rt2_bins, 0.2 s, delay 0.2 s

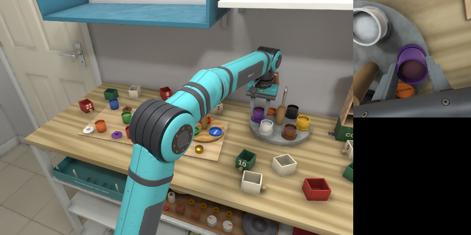R 721 -484 68, 0 0 -100, 39 92 0, 44. Camera -154 -244 641, 82 10 -57, 8 -100 -6

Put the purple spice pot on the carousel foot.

0 128 128 128 128 128 128 176
